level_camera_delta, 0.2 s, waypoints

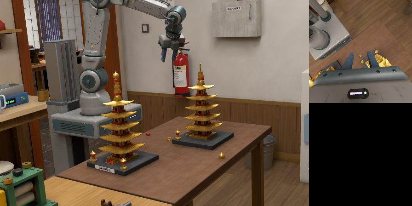R 51 234 1945, -19 87 45, 92 0 38, 43. Base. Camera 631, -1 22 98, 100 6 0

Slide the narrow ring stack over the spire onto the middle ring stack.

R502501499500500500500 B482500500
